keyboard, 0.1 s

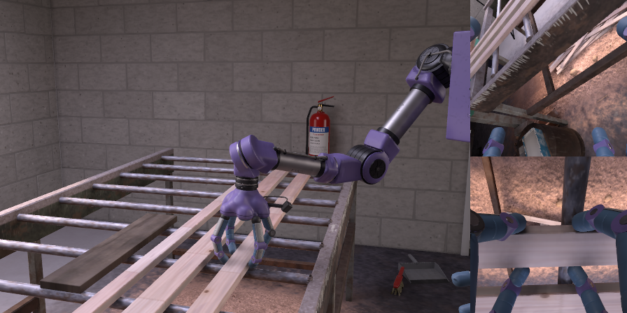R 18 491 1237, -6 100 -2, -88 -6 -47, 82, tips 0 -50 179, 51 0 179, 0 52 179, -52 0 179. L 388 422 695, -90 40 15, 18 2 98, 195, tips 0 110 179, 110 0 179, 0 -110 179, -110 0 179. Camera 1323, 0 18 98, 100 1 0

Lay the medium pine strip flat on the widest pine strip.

R> x18 thumb 0 -8 0 index -3 0 0 middle 0 9 -1 ring -9 0 -1
